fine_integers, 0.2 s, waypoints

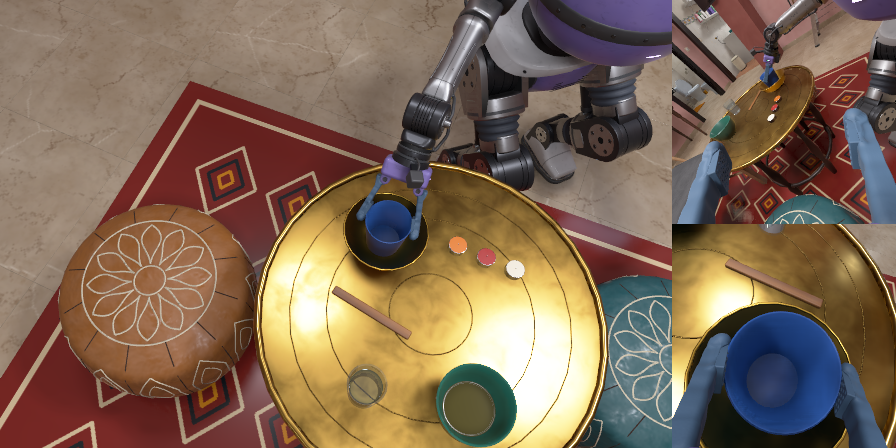R 254 -591 595, 53 -48 -70, -67 -74 0, 89. L 424 89 762, -36 -90 -24, -83 43 -35, 100. Camera 642 -883 1572, -39 18 -90, 35 94 4
25405,-59101,59533,24853,-9591,10410,8919,42445,8943,76233,7819,-17951,10701,10000

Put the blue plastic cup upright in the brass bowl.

25299,-59075,59331,24843,-9591,10423,10000,42456,8928,76223,7821,-17950,10698,10000
